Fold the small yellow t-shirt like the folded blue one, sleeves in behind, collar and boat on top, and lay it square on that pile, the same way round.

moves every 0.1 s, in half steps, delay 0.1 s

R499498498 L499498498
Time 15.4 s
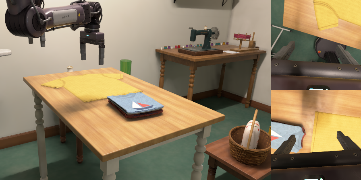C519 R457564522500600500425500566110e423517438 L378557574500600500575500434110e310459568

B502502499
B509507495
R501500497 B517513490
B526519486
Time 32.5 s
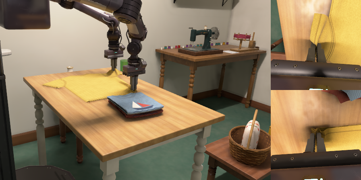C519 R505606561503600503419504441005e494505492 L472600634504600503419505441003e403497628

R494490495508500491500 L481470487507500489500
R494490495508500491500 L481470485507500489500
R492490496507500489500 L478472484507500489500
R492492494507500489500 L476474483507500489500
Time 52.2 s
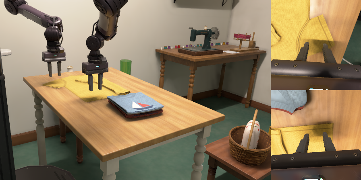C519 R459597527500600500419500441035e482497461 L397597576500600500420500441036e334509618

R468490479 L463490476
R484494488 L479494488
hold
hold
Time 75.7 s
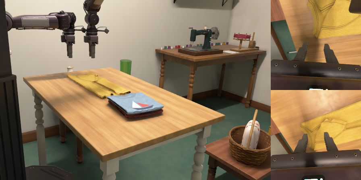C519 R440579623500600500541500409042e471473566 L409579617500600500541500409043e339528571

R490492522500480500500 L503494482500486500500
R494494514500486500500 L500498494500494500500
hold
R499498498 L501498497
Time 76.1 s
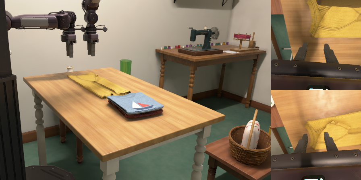C519 R438577628500600500554500416042e466472569 L410578613500600500551500414043e338528572

hold
hold
hold
hold
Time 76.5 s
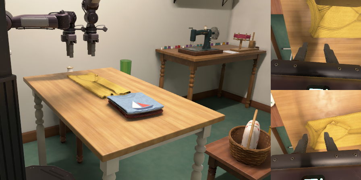C519 R438577628500600500554500416042e466472569 L410578613500600500551500414043e338528572

R500500500
hold
hold
hold
R499504496 L499504498e508504504
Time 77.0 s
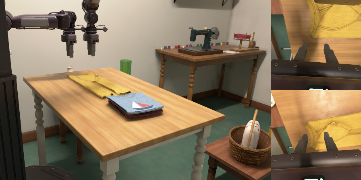C519 R439578629500600500554500416042e465472570 L410578613500600500551500414043e338528572

R499518496e495514504 L499516498e508516504
R499534498e495530504 L499532498e506532500
R500544500e494544502 L499546498e506542494
R499550498e492550502 L499552498e510544491
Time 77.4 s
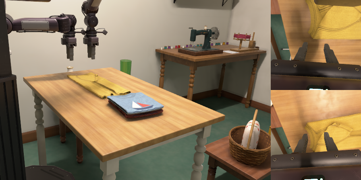C519 R438584628500600500554500416042e465475570 L410584613500600500551500414043e338532572

R499544498e494546502 L499544498e507542496
R499540498e496542501 L497538499e504540499
R499536498e498540501 L497536499e504540501
R499526496e503534501 L499528498e501538510
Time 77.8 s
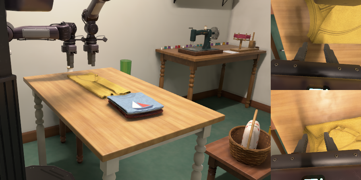C519 R438594629500600500554500416042e464486570 L410594613500600500551500414043e339542571

Re503518501 Le500522513
hold
R499498498
hold
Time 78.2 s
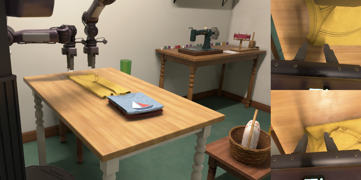C519 R438596629500600500554500416042e465490570 L410596614500600500551500414043e338547573

hold
hold
L498500501
L494498506504498501500
L490498514509496501500e492500501
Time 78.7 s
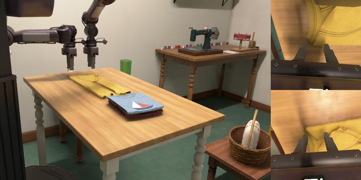C519 R438596629500600500554500416042e465490570 L410597614500600500551500414043e338547572

L488498523513496502500e485500499
L486496528516494503500e479500500
L486494530517494501500e476500503
L486496528517494501500e473500502
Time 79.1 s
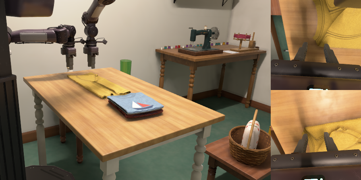C519 R438596628500600500554500416042e465490570 L408596619498600509554509416043e334547573

L488494527518494498500e469498501
L490492526520494496500e467496502
L492492519519496494500e465496503
L493492513516496491500e463494501
